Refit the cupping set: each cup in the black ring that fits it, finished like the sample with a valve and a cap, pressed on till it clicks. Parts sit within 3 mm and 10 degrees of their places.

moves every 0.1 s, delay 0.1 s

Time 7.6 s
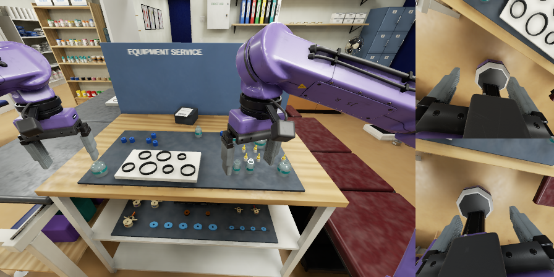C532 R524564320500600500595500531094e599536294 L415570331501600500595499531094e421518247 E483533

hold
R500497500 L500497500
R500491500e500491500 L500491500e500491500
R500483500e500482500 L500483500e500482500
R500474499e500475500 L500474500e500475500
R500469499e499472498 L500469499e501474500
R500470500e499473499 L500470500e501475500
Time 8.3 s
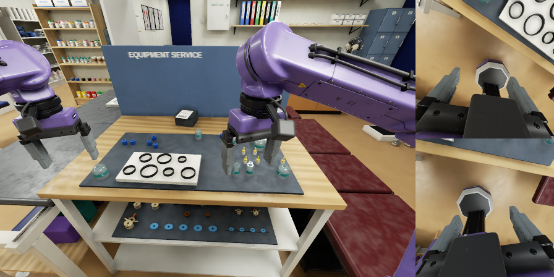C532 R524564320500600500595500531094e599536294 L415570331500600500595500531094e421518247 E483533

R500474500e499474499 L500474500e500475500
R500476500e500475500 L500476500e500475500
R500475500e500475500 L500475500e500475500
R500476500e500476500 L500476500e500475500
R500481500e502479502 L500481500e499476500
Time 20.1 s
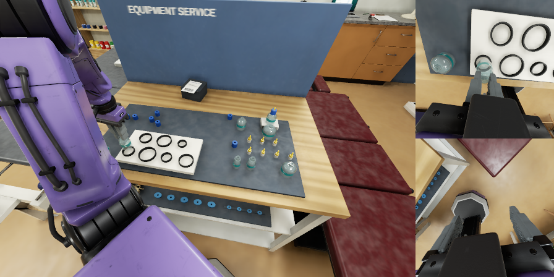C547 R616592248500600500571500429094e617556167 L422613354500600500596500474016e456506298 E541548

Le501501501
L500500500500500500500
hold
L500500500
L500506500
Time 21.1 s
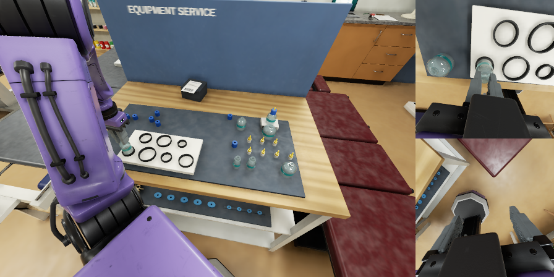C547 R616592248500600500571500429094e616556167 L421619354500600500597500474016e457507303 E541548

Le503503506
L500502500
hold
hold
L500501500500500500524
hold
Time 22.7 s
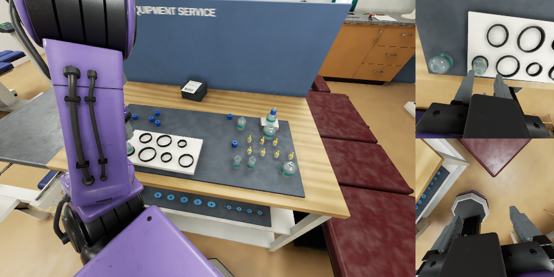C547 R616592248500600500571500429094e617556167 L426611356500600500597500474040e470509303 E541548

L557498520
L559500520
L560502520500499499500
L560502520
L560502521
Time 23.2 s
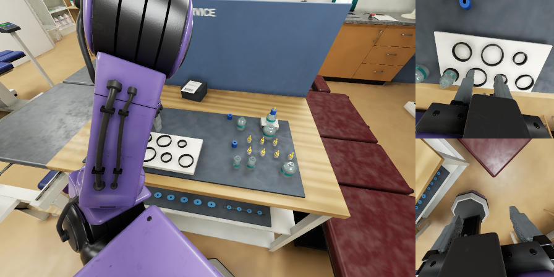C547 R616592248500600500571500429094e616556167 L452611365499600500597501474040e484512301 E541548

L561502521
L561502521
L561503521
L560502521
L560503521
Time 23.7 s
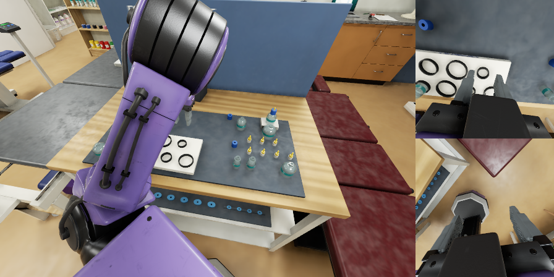C547 R616592248500600500571500429094e616556167 L479612374499600500597501475040e493517301 E541548

L560502521e510513511
L560502521e509514513
L560502521
L560502521
L561502521
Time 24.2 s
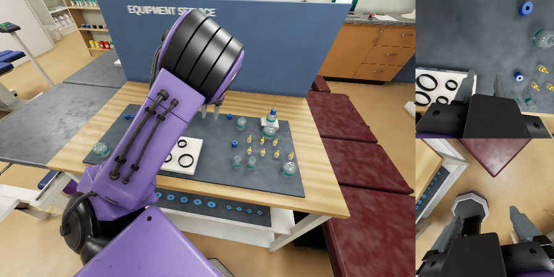C547 R616592248500600500571500429094e616556167 L506613384499600499597500475040e499523306 E541548

L561502521
L559503521501499500500
L554505519
L547506518
L535508514
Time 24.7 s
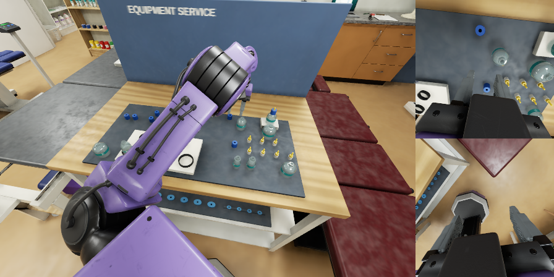C547 R616592248500600500571500429094e616556167 L532615392499600499597501475040e504536316 E541548

L523508510
L511506505
hold
hold
L500499501500500499500
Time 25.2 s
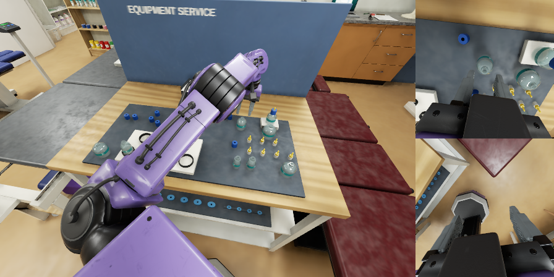C547 R616592248500600500571500429094e616556167 L541617395499600500597501475040e505545321 E541548

L500499501
hold
L500501500
L500506500
L500512500
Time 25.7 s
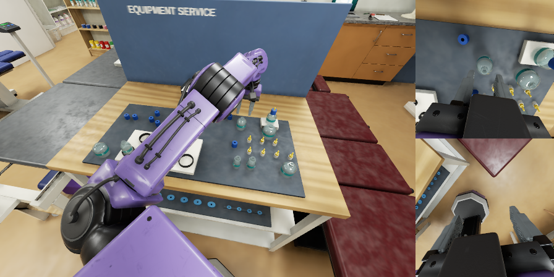C547 R616592248500600500571500429094e616556167 L541617396500600500597500475040e505545322 E541548

L500518500
L499520500e506509499
L499518500e505508499
L500513500
L500506500
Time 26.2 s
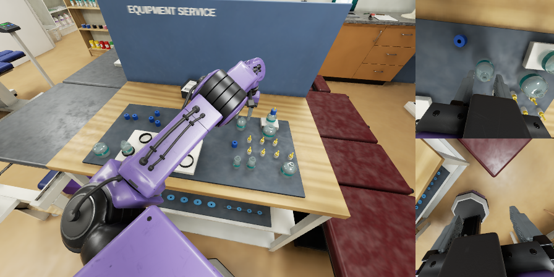C547 R616592248500600500571500429094e616556167 L540625396500600500597500475040e507549322 E541548

hold
hold
L500500500
hold
L500500500500500500470
hold
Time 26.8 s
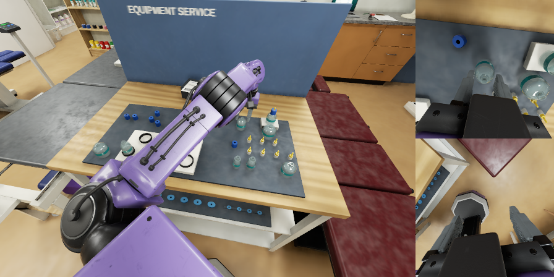C547 R616592248500600500571500429094e616556167 L540626396500600500597500475039e507549322 E541548

hold
hold
L500499500
L500493500500500500494
L499485500500500500504
L494476498
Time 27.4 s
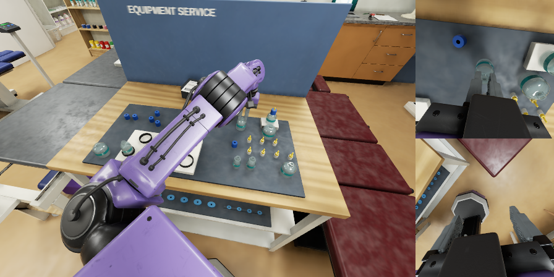C547 R616592248500600500571500429094e616556167 L540626396500600500597500475015e507549322 E541548

L486472496
L470473493500499500500
L455479490500498500500
L442487488
L437492486500498501500e489469481
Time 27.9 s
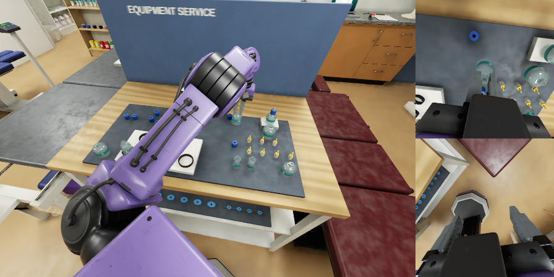C547 R615592248500600500571500429094e616556167 L531615394500600500597500477015e504538317 E541548

L435496486499497501500e488474483
L436497486499497501500e487477486
L436498486499497500500e484478490
L435498486500497501500
L435498486500497501500
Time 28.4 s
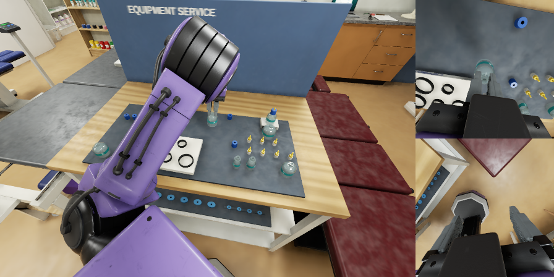C547 R616592248500600500571500429094e616556167 L503613387501600500598500480015e497525310 E541548

L435498486500497501500
L435498486
L435498486499497500500e478488499
L435498486
L436498486500497501500
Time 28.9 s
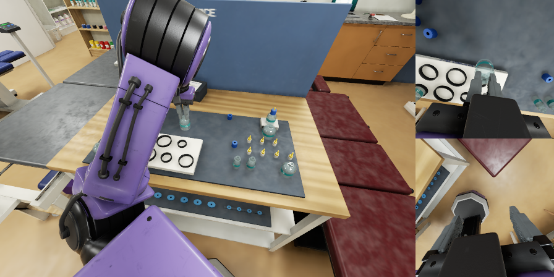C547 R616592248500600500571500429094e616556167 L474612381501600500599500484015e488517308 E541548

L436498486500497501500
L437499487
L441501487500498501500e476496507
L447503489e479498507
L460506492500499501500e485500507
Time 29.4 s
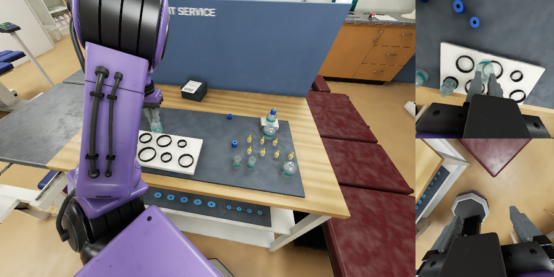C547 R616592248500600500571500429094e616556167 L445611375501600500599499488015e476513309 E541548

L474507495
L487505497
L495502499
hold
hold
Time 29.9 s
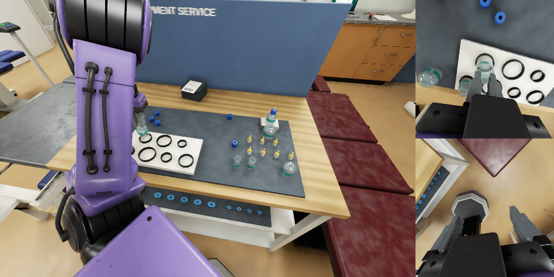C547 R616592248500600500571500429094e616556167 L433613372500600500599500489015e471513311 E541548

L500506500
L500512501
L500516500
L500515501
L500512500
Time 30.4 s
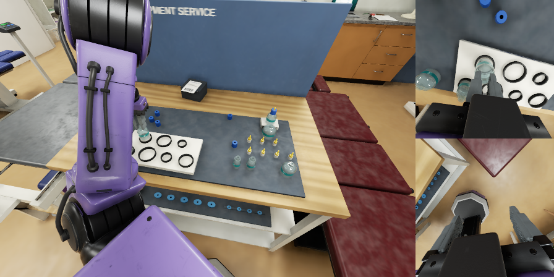C547 R616592248500600500571500429094e616556167 L434618372500600500599500489015e470514313 E541548

L500509500
hold
L500502500
hold
hold
L500500500500500500525
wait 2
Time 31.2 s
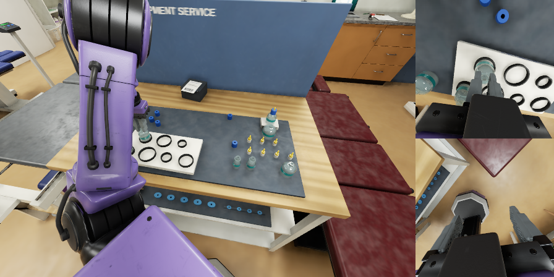C547 R616592248500600500571500429094e616556167 L433621372500600500599500489015e470515315 E541548

hold
hold
hold
L500495500
L500485500
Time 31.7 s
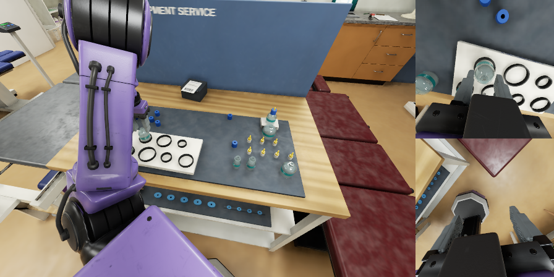C547 R616592248500600500571500429094e616556167 L433621372500600500599500489040e470515315 E541548

L503477500
L508475500
L520480501501502500500
L537486503501504500500e520496485
L552492504502506499500e526498484
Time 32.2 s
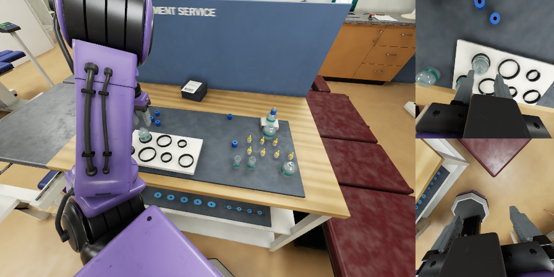C547 R616592248500600500571500429094e617556167 L438612373500600501599500488040e472513310 E541548

L562496505502508499500
L566499505502509499500
L567501506502509499500
L567502506503510499500
L568502506503511498500
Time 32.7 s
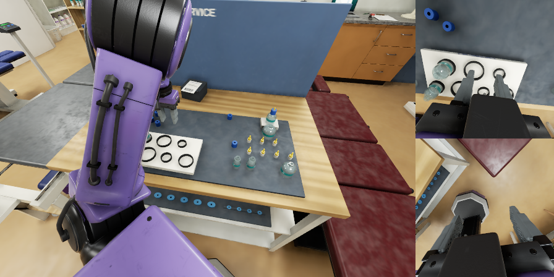C547 R616592248500600500571500429094e616556167 L466611375500600504597501476040e484513303 E541548

L568502506503511498500e522507490
L568502506503511498500
L568502506503511498500
L569502506503512498500e513508498
L569502506503512498500e509507502
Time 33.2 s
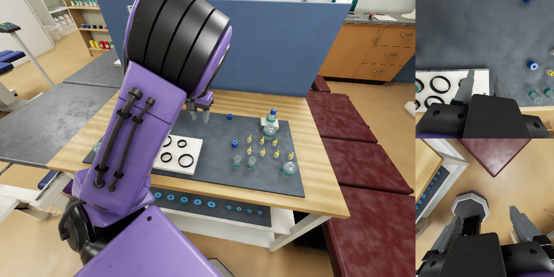C547 R616592248500600500571500429094e616556167 L497612378503600508591500459040e494516299 E541548

L568502506504512497500e506507506
L568502506504511497500e506508509
L568502506503511497500e507510512
L569502506503511498500e509514515
L569501506503511497500e513519514
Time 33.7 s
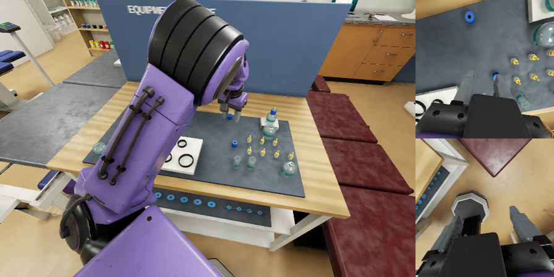C547 R616592248500600500571500429094e616556167 L528613380508599512582500443040e498520302 E541548

L568501506503510497500
L568502506502509497500
L565503506502508498500
L561506505502507498500
L550507504502506498500
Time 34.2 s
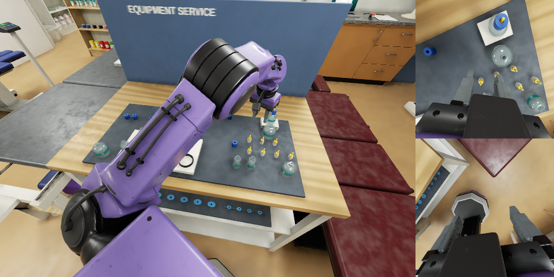C547 R616592248500600500571500429094e616556167 L558613383512598513573500432040e506531309 E541548

L535509503
L520507503501503498500
hold
hold
L500500501
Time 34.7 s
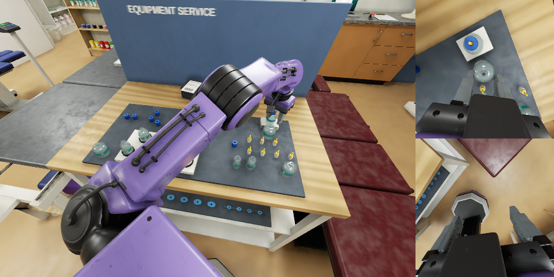C547 R616592248500600500571500429094e616556167 L571616384515598514569500428040e510542313 E541548

L500500500
hold
L500503500
L500509500
L500516500
L500520500
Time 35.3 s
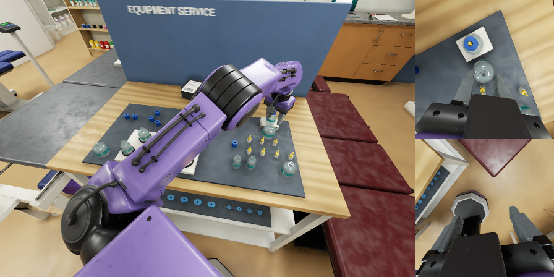C547 R616592248500600500571500429094e616556167 L571617384515598514569500428040e511543313 E541548

L500519500
L500515500
L500509500
L500504500
hold
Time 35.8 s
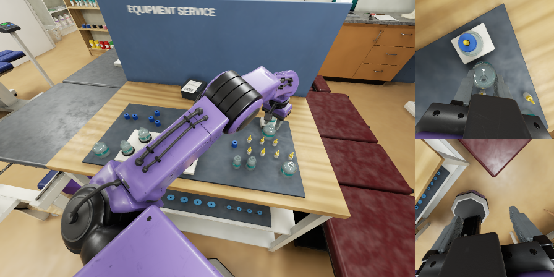C547 R616592248500600500571500429094e616556167 L571625384515598514569500428040e512546314 E541548

hold
hold
L499500500500499500470
hold
hold
hold
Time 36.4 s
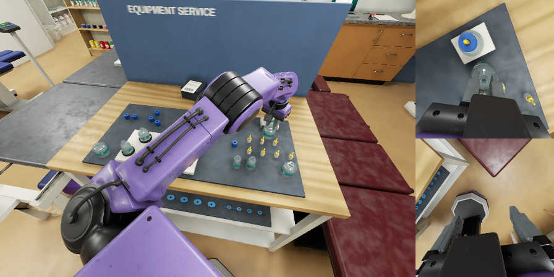C547 R616592248500600500571500429094e616556167 L571625384515598514570500429016e512546314 E541548

L500496500
L500489500500500500494
L498478500500501500500
L493468498
L481464495500502500500
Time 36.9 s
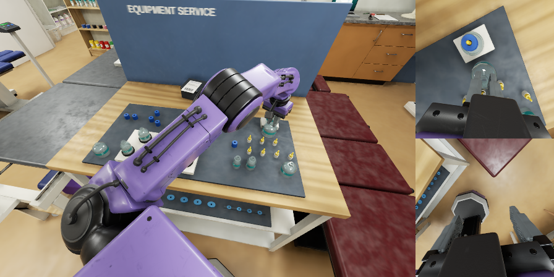C547 R616592248500600500571500429094e616556167 L570621384515598514570500428016e511544313 E541548

L463467491500503500500
L449475487500504501500e471451482
L440485485500505501500e467453482
L437493483499505501500
L435499483499505501500
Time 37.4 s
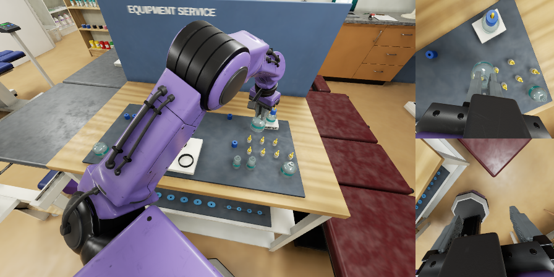C547 R616592248500600500571500429094e616556167 L552609379516598515566500425016e501526307 E541548

L435501483499505501500
L435501483499506501500e466474486
L435501484499506501500e467477486
L435501484499506501500e465480487
L435501484500506501500e462482488
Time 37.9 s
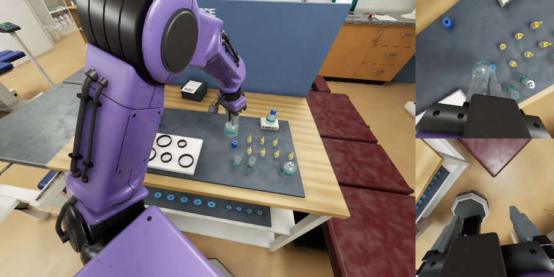C547 R616592248500600500571500429094e616556167 L523609371517598513559500419016e485512300 E541548

L435501484500506500500e460485488
L434501484500506500500e459487488
L435502483499506501500e470490485
L435501483499506501500e493493480
L435501483499506501500e511496479
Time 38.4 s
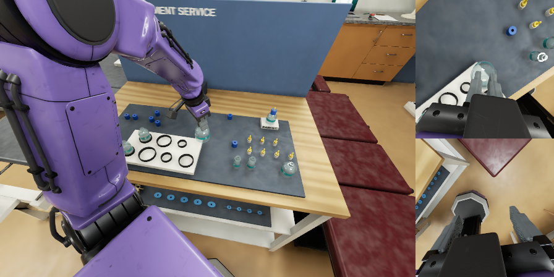C547 R616592248500600500571500429094e617556167 L494609364519598511551500414016e468505294 E541548

L436500484500505501500e515498483
L436501484500505501500e509500490
L435501484500505501500e502500496
L434502484500505501500e497500501
L437503485500504501500e499501507
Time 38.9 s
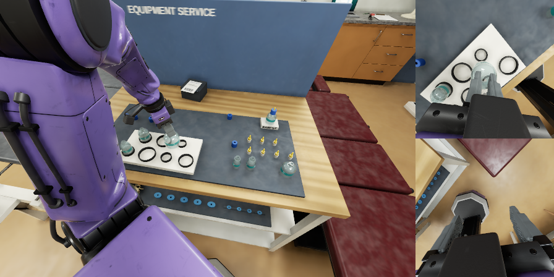C547 R616592248500600500571500429094e616556167 L465610357519598509544500410016e470504288 E541548

L442505486500504501500e505504514
L453506488e510506519
L467508492499502501500e511507519
L480507496e509505515
L490504498500501501500e505504509
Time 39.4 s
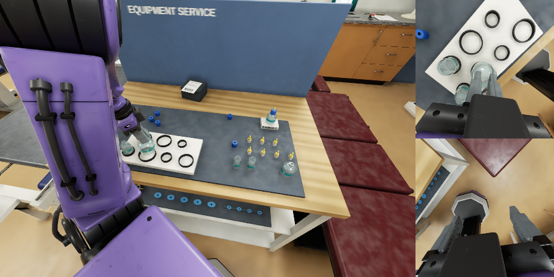C547 R616592248500600500571500429094e616556167 L443612351520598508539500408016e470505293 E541548

hold
hold
hold
hold
L500506500
